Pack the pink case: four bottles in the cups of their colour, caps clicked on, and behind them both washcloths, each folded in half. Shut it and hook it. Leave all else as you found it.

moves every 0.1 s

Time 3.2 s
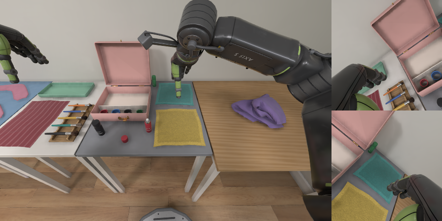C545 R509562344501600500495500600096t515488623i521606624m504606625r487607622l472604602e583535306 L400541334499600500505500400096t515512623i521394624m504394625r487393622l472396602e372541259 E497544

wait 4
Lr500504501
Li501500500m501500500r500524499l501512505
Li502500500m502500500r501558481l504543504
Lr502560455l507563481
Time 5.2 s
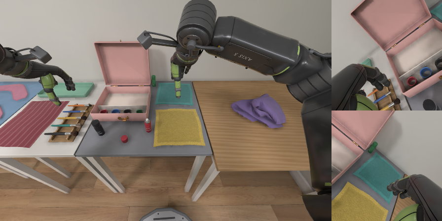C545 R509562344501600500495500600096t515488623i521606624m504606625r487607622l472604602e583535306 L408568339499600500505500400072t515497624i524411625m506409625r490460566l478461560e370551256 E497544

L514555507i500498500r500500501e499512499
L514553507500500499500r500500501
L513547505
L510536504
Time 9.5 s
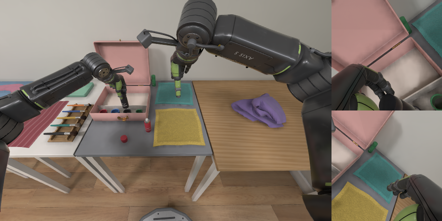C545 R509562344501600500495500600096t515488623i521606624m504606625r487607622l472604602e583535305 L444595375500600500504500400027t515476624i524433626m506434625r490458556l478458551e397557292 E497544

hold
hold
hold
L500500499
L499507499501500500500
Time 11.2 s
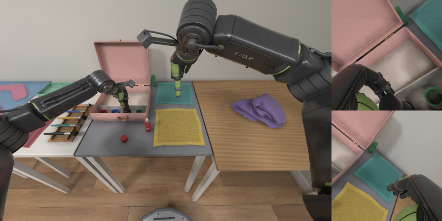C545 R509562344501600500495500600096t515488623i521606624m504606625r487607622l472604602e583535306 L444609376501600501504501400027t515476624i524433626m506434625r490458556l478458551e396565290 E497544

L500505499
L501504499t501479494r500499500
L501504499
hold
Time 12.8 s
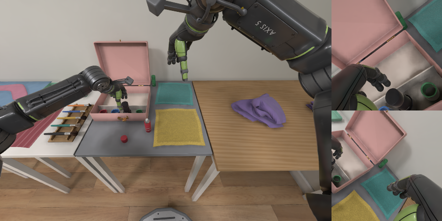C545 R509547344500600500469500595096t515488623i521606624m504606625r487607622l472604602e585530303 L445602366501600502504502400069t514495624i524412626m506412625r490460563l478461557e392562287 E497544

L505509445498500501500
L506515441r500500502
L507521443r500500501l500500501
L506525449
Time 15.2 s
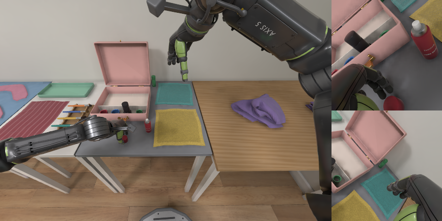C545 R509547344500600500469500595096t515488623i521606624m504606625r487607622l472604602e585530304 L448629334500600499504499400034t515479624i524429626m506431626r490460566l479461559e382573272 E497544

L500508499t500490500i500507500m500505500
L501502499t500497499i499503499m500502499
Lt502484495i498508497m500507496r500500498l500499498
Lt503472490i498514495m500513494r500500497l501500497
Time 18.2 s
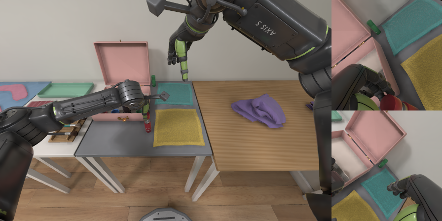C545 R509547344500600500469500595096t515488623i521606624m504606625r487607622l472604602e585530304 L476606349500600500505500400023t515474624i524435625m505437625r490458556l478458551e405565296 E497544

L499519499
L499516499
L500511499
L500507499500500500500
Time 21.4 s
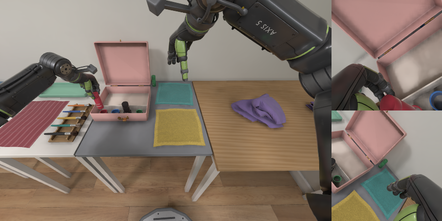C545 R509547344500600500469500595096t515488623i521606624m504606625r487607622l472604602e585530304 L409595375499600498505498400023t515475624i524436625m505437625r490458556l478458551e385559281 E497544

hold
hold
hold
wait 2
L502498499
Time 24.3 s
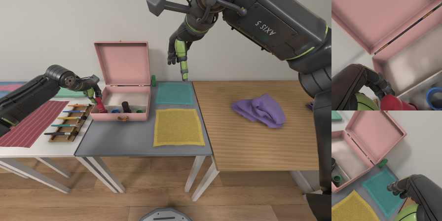C545 R509547344500600500469500595096t515488623i521606624m504606625r487607622l472604602e585530304 L410603375500600501506501400023t516475624i524436625m506437625r490457556l478458551e384563279 E497544

R501499499 L501488498501492500500
L501486498500485500500
L501484499500479501500
L502485499500477501500
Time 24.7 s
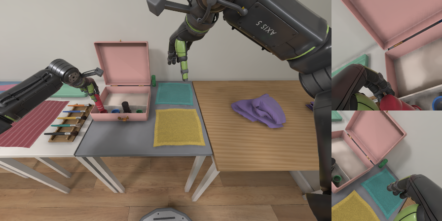C545 R509547344500600500469500595096t515488623i521606624m504606625r487607622l472604602e585530304 L409598375499600502531502405023t516475624i524436625m504438624r490457556l478458551e385562280 E497544

L501488499500480500500
L501492499500486500500
L501495499500493501500
hold
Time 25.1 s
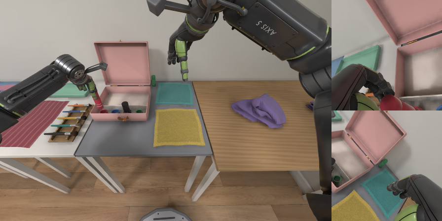C545 R509547344500600500469500595096t515488623i521606624m504606625r487607622l472604602e585530303 L410595375498600502547502412023t516475624i524436625m504438624r490457556l478458551e388560283 E497544

hold
L500498499500500500500
L500500499
L500507499500500499500
L500515499500500498500
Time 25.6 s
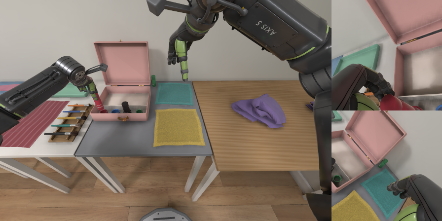C545 R509547344500600500469500595096t515488623i521606624m504606625r487607622l472604602e585530304 L409598375500600502547502412023t516475624i524436625m504438624r490457556l478458551e388561283 E497544

L500518499
L500518499
L501513499
L501507498
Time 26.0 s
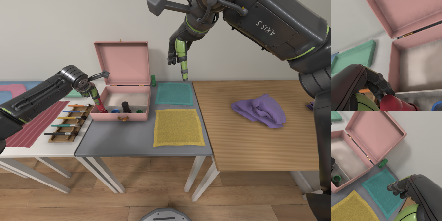C545 R509547344500600500469500595096t515488623i521606624m504606625r487607622l472604602e585530303 L409605375500600502547501412023t516475624i524436625m504438624r490457556l478458551e387564282 E497544

L501504498t502468488m501515493
L501504499
L501505499
L501505499
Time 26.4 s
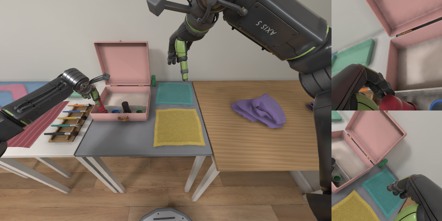C545 R509547344500600500469500595096t515488623i521606624m504606625r487607622l472604602e585530304 L409607375500600502547502412023t516475624i524436625m506438624r490457556l478458551e387566282 E497544

L501504499
L501504499
L501504499
L501504499
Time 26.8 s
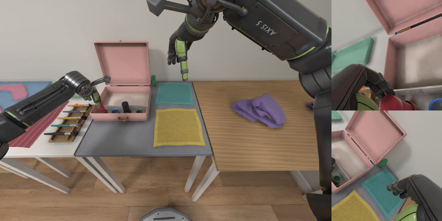C545 R509547344500600500469500595096t515488623i521606624m504606625r487607622l472604602e585530303 L409610375500600502547502412023t516475624i524436625m506437624r490457556l478458551e387567282 E497544

L501505498
L501504498
L501505498
hold
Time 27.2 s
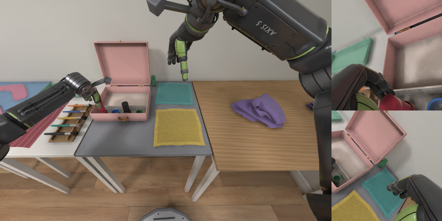C545 R509547344500600500469500595096t515488623i521606624m504606625r487607622l472604602e585530304 L409611375500600503547502412023t516475624i524436625m506437624r490457556l478458551e387567282 E497544

L500504498
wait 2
Ri499500500m500493500r500499500
Ri497500500m500467494r500480501l501492504
Ri495500500m501444473r501448487l503463506
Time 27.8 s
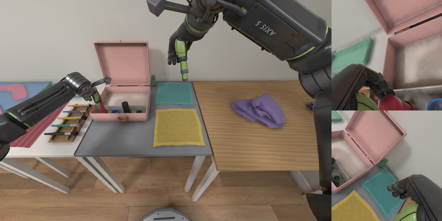C545 R509547344500600500469500595096t515488623i520606624m504596625r487602622l472603603e585530304 L409611375500600503547502412023t516475624i524436625m506437624r490457556l478458551e387567282 E497544

Ri495500500m502448456r502437457l507439486
Rm501471460r502456447l507445457
Rm501491478r502484459l505472452
Rm501498493r501498486l501496471
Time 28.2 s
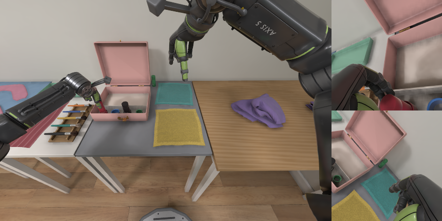C545 R509547344500600500469500595072t515488623i515605624m506545582r489540577l480539579e585530304 L409611375500600503547502412023t516475624i524436625m506437624r490457556l478458551e387567282 E497544

Rm501499494r500500498l500501491
Rm500500495r500500498l500500498
Rr500500498l500500498
Rr500500498
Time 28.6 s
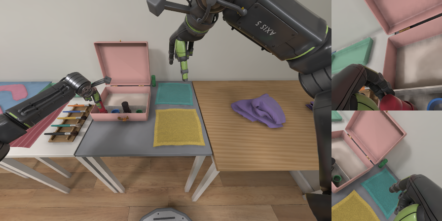C545 R509547344500600500469500595072t515488623i515605624m506544574r490539568l479539560e585530304 L409611375500600503547502412023t516475624i524436625m506437624r490457556l478458551e387567282 E497544

Rr500500498
hold
Rr500501499
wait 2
R508510503500501501500t500509502i500485502 Lt501480494i499510497m499510496
R516522506500502501500t500512502i500483502 Lt500497499i500502499m500502499
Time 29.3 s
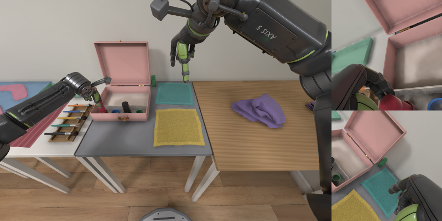C544 R512550345499600500470500595064t515492624i515597625m506544574r490540566l479539559e586532304 L410611375500600503547502412024t516475624i525436625m506438624r490457556l478458551e388567282 E497544

R522537509500504502500t500512501i500485501 L500503498t500502500i500498500m500498500
R524547510499506503500t500511500i500489500 L500500498t500503500i499496500m501496500
R524554510499507504500t500509500i500489500 L500489498500500500500t500506500i499492500m500491500r500501501l500501501
R523555509500507504500t500510500i500489500 L501476498t500508500i499489500m500488501r500503503
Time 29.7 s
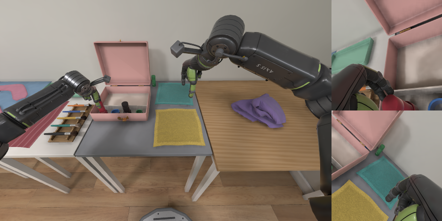C545 R521572349495600499479500598042t515506625i515581626m506544574r490540566l479539559e597544300 L409608375500600502547502412035t516480624i524430625m506431624r490458556l478459551e387567281 E497544

R523556508500507504500t500510500i500496500 L507470497500501499500t500505500i500493500m500491501r500502506l500501504
R523556508499508504500t500509500i500496500 L515472496500502499500t500501500r500501504l501503505
R523556508499508504500t500498500i500498500 L532481493500504499500r500500503l501501506
R522556509500507504500t500510498i501484497m500500499r500500498l500500499 L548490489500507498500r500500502e508496509
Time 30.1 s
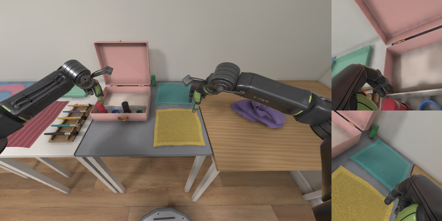C545 R531597353489599499490500600033t515513625i515576626m506544574r490540566l479539559e606558294 L420599373502600502543501410044t516483624i524424625m506424625r490460562l478461557e388564283 E497544

R522555509500507504500t500503500i500499500m501500500r500500499l501500500 L556498487500509497500r500500502l500499503
R520550508500506503500t500504500m500500501l500500501 L558503486500509497500t499499500r500500502l500500502
R516539506500504502500t500500501i499507501m500500501r500500501l500500501 L559507486500510497500r500500502
R512527504500503501500t500501500 L559509486501511496500r500500502
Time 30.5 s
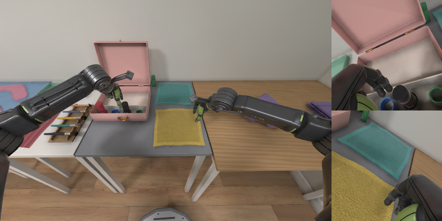C545 R539617357484599499498500600027t515517625i515575625m506544575r490540566l479539560e610567288 L445601367507600502529500404043t515482624i524424625m506424625r490460564l478461559e393565288 E497544

R507513502 L558512486500511496500r500500502
L557513486500511496500e520509513
L556515486500511496500e522509513
L555517486501510497500e524512512
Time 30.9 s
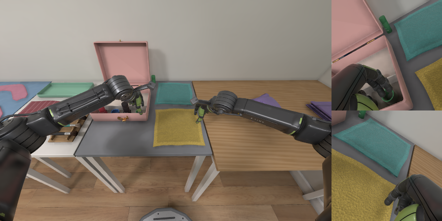C545 R540619357484599500499500600026t515519625i515575625m506544575r490540566l479539560e610569287 L471607361512599501512499401043t515482624i524424625m506424625r490460566l478461559e402570294 E497544

L553520487501509497500e527516511
R499499499 L548522488500507497500e526516509
L536520491500505498500e521513506
L523516493500504499500e514510503
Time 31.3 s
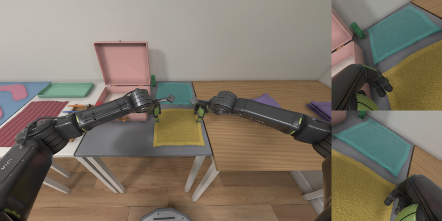C545 R540620357484599500499500600026t515519625i515575625m506544575r490540566l479539560e610569287 L490617357515599500502499400043t515482624i524424625m506424625r490460566l478461559e413576297 E497544

L510508496e507506501
L502502498e502502500
Le499500500
hold
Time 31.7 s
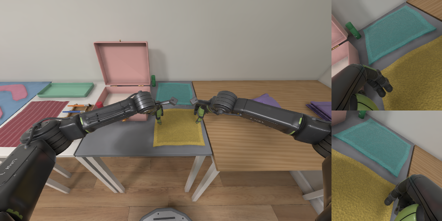C545 R540620357484599500499500600026t515519625i515575625m506544575r490540566l479539560e610569288 L492618356516599500501499400043t515482624i524424625m506424625r490460566l478461559e415578298 E497544

hold
hold
hold
R499499499 L498500500
R498499500 L497500500
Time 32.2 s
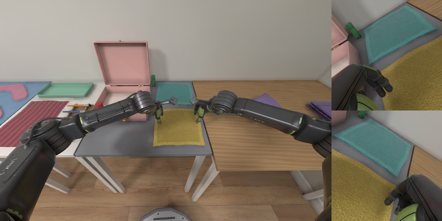C545 R539619357484599500499500600026t515519625i515575625m506544575r490540566l479539560e610568288 L491618357516599500501499400043t515482624i524424625m506424625r490460566l478461559e414577298 E497544

hold
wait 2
Lt500501501i499499501m500501500
Lt500506502i498493502m499510495
Lt500517501i495482501m499522482
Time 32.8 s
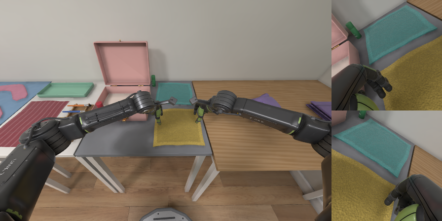C545 R539619357484599500499500600026t515519625i515575625m506544575r490540566l479539560e610568288 L491618357516599500501499400045t515485625i523420627m506430623r490460566l478461559e414578298 E497544

Lt500525499i494475498m499529463
Lt501524497i494478496m501521457
Li496487497m501511472
Lm501503488
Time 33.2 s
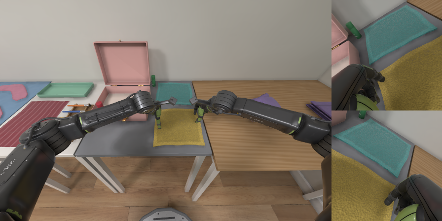C545 R539619357484599500499500600026t515519625i515575625m506544575r490540566l479539560e610568288 L491618357516599500501499400070t515511623i516394624m506457579r490460566l478461559e414578298 E497544

Li499499500m500500494
hold
hold
hold
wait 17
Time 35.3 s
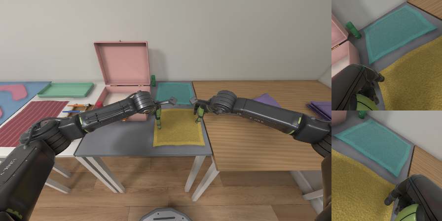C545 R539619357484599500499500600026t515519625i515575625m506544575r490540566l479539560e610568288 L491618357516599500501499400072t516512623i515394624m506456574r490460566l478461559e414578298 E497544

R499505499 L500505499t499486502i499507502
R499511499 L500511500t499482502i499511502
R499516499 L500516501i500511501
R500518499 L500517501501500499500t500488500i500512500
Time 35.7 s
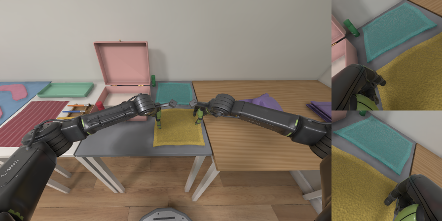C545 R539623357484599500499500600026t515519625i515575625m506544575r490540566l479539560e609570288 L491622357516599500501499400054t515498625i515403626m506456574r490460566l478461559e415580297 E497544

R500517499 L500516500t500489500i500510500
R499514499 L499514500t500488500i500511500
R499512499 L500512499500500500500t500495500i500511500
R499509499 L500509499t500497500i500510500
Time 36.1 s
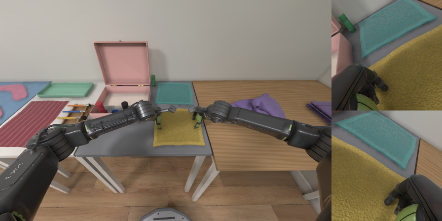C545 R539631357484599500499500600026t515519625i515575625m506544575r490540566l479539560e609574287 L492630358516599500501500400032t515484625i515418626m506456574r490460566l478461559e415584296 E497544

R499504499 Lt500498500i500505500
Li500504500
L499502498
Lt501489498i501514498m500500499r500500499l501500499
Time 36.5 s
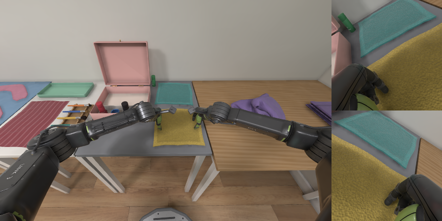C545 R539632358484599500499500600026t515519624i515575625m506544575r490540566l479539560e609574288 L492630358516599501501500400031t514484625i515421626m506456574r490460566l478461559e415584296 E497544

Lt502476495i503526494m500500497r500500497l501500497
Rt500506500i500494500 Lt503467491i504534490
R499502499t500512500i500488500 L499501499t503472492i504527491m500500497r500500497
Lt502481493m500500497r500500497l501500498
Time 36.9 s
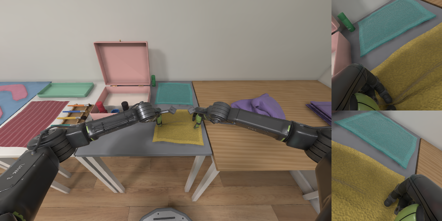C544 R539632358484599500499500600022t515521625i514572626m506544575r490540566l479539560e608574288 L492631358516599500501500400000t517462621i518445621m506456570r490460562l479461556e415584296 E497544

Rt500504500i501489500 L499501499i502514495m500500497l501499498
Rt501514497i502487497m500500498r500500499l500500499 L500501499t500484494i501515494m500500497r500500497l500499498
Rt502525492i504477492m500500497r500500497l501500497 Lt501484494i502516494m500500497r500499497l500500498
R500503498t503533488i505471487m500500497 Lt502483493i503517493m500500497l500500498
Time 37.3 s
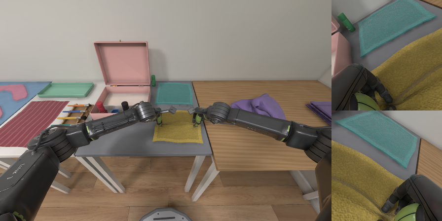C544 R539633358484599500499500600000t516535622i517555622m506544572r490540564l479539558e608574288 L492631358516599500501500400000t518462621i520446622m506456567r490460559l479460554e416584296 E497544

Rt502525490i504479491m500500497r500500497 Lt501482493i502518493m500500497r500499498l500499498
Ri503484493m500500497r500500497l501500497 Lm500500497r500499498l500499498
Rm500500497 Li495514493m500499498
Rt501520492i502482492m500500497r500500497 Lt501479492i497517492r500499499l500499499
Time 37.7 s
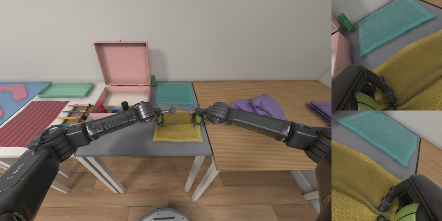C544 R539633358484599500499500600000t518537622i525554623m506544569r490540561l479539555e608574288 L492631358516599500501500400000t517462622i526450622m506456563r490459557l478459552e416584296 E497544

Rt500520492i496483492m500500497r500500497l500500498 Lm500499499l500499499
Ri495485493m500500497l500500498 Li495514493r499499499
Rt500521492i495484492m500500497r500501497l500500498 Lt504479491i500518491r499499499
R499498500m500500497l500501498 L495501500
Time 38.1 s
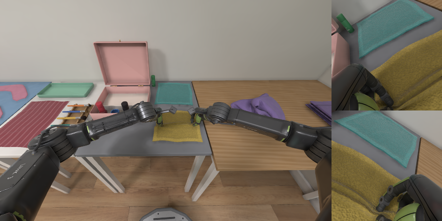C544 R539633358484599500499500600000t518538622i526553623m506544565r491540558l479539553e608574288 L492630358517599500501500400000t511461622i517449623m506455563r490458556l478458551e416584296 E497544

R499495500 L495498500t507478491
R499489499t500520491m500501498r499501499 L496491499i503519490r500499500e498492502
R499482499t502520491i494482491l500501499 L497484499
R500474499r499501499 L498476499t507477491i503520490
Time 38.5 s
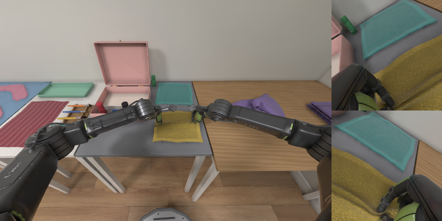C545 R539628357484599500499500600000t511543621i521554623m506545563r490541557l478541551e609573287 L492626358516599500501500400000t511460622i518451623m506455563r490457556l478458551e415582296 E497544

R500472498i496481491r500502499l500501499 L499473499t507477490
R500482498t508518493i502479490 L500482499
Ri504478490 L499493499t507476489i503520489
R500499500t509519492
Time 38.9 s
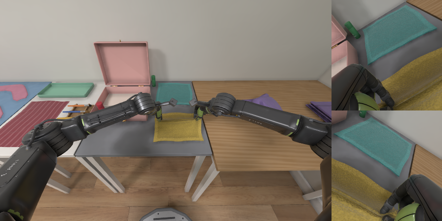C545 R539622357484599500499500600000t508542621i517554624m506545563r490543556l478541551e610570288 L492620357516599500501500400000t511460623i518451623m506455563r490457556l478458551e415579298 E497544

Rt509520492i503477489
Ri504477489
R500496499t509521491 L499497499
R501485499t509522491i503477488 L498489499
